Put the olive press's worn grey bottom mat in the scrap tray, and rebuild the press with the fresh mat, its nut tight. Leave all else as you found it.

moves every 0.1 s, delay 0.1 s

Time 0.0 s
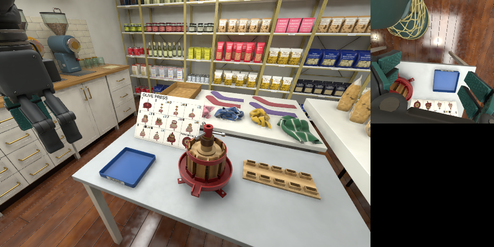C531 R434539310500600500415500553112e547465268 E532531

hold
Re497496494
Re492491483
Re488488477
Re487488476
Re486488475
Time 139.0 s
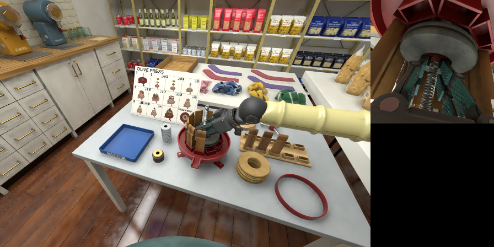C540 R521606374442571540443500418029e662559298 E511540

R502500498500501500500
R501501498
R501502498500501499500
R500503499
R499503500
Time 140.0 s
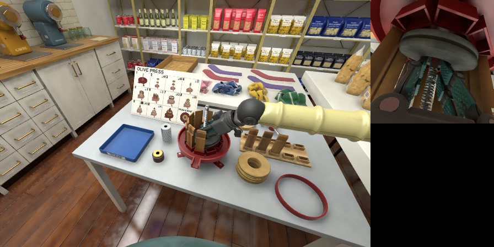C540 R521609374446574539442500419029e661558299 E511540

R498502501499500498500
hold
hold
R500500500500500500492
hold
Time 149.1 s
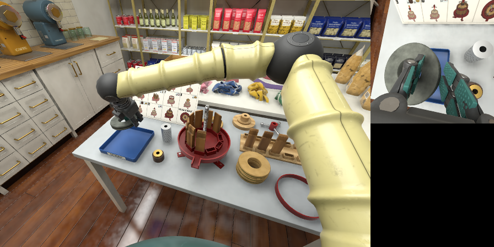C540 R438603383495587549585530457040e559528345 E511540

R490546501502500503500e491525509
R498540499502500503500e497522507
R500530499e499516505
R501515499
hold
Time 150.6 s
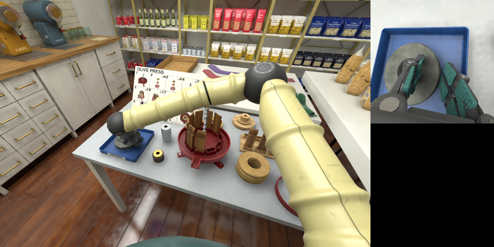C540 R436633384492586551584533457040e555543350 E511540

hold
hold
R499498500500500500510
R500496500500500500509
hold
hold
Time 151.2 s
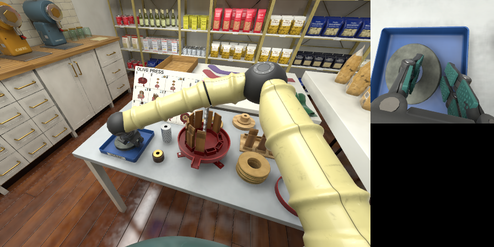C540 R436632384492586551584533458049e555543350 E511540

hold
R500486500e504496499
R500471500e506489497
R500458500e506478494
R501451501e507473492
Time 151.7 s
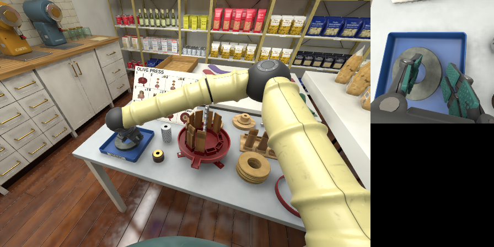C540 R436624384492586551584533458049e557538349 E511540

R506448502499500499500e511473491
R514450504e516476491
R526459509499500499500e527480491
R538467513499500499500e536484491
R545475515499500499500e540490491
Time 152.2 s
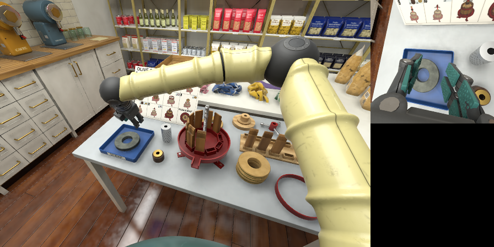C540 R445598387493587550585531457049e570525344 E511540

R546478515499500499500e542492490
R546479515499500499500e542493488
R547478516e541494487
R547479515499500499500e539495486
R547479516499500498500e537495485
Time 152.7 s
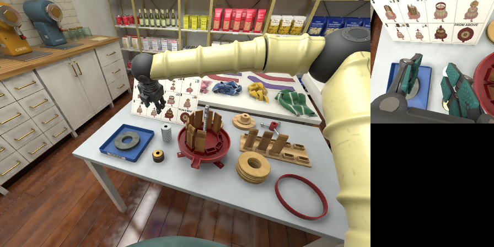C540 R471585395494587548585530457049e593522337 E511540

R547479516e536497485
R547479515e535497484
R547479515499501499500e533498484
R547479515499500498500e531499484
R546479515e529499483
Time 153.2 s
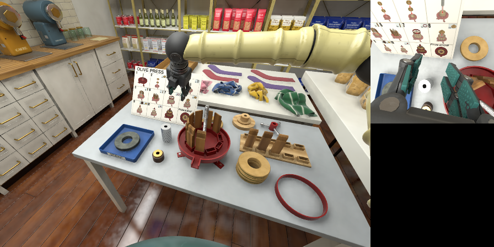C540 R497574404495588547586528457049e613521328 E511540

R547478515499500499497e528499483
R547478515499501499497e525499484
R547478516500501498500e523499484
R546479516500500498500e522500484
R546479516e520501485
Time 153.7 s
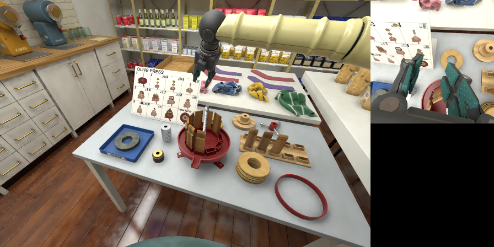C540 R524562412498589546587525457046e627521319 E511540

R548481515499500499500e520502485
R546488514e517502487
R539508513499500498500e516510492
R529530510e514517497
R516545506499501498500e511519500
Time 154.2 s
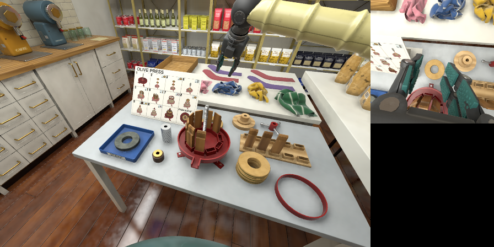C540 R548559420499590545587523457046e637525313 E511540

R505551501e508520503
R499554499500500499500e506521505
R499555499e505523506
R499554499499500499500e503523507
R499554499499500499500e501520507
